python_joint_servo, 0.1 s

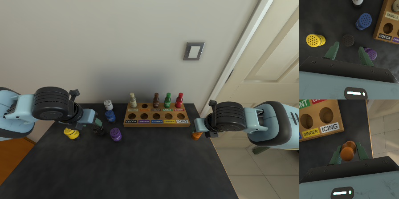R joints 99 59 -85 131 61 -83 73, 442 -236 917, 34 1 -94, 1 -100 -1, 42. L joints 109 63 -87 131 70 -84 69, 444 263 967, 34 1 -94, 0 -100 0, 61. Torso joints 434. Base. Head 0 42. Camera 182 0 1352, 74 0 -67, 0 -100 0
right.servo_j([1.731, 1.022, -1.486, 2.283, 1.062, -1.447, 1.275])
right.gripper.move(0.042)
left.servo_j([1.910, 1.105, -1.510, 2.293, 1.224, -1.467, 1.202])
left.gripper.move(0.061)
torso.move(0.434)
base.move(0.000, 0.000, 0.000)
head.move(0.002, 0.733)

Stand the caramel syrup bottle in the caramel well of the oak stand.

right.gripper.move(0.037)
